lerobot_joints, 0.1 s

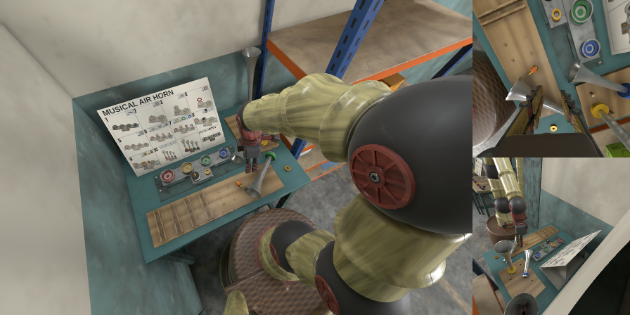R joints 3 -19 31 125 -4 43 -75, 357 -30 98, 0 -5 -100, 97 -26 1, 37. Torso joints 99. Camera 36 165 775, 47 -20 -86, -39 -92 0
{"j1.pos": 3.0, "j2.pos": -18.9, "j3.pos": 31.0, "j4.pos": 125.2, "j5.pos": -4.3, "j6.pos": 42.5, "j7.pos": -74.9, "grip.pos": 28, "t1.pos": 99.1}

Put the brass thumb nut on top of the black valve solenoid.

{"j1.pos": 13.0, "j2.pos": -19.1, "j3.pos": 30.9, "j4.pos": 125.6, "j5.pos": -3.7, "j6.pos": 42.2, "j7.pos": -79.4, "grip.pos": 28, "t1.pos": 99.1}
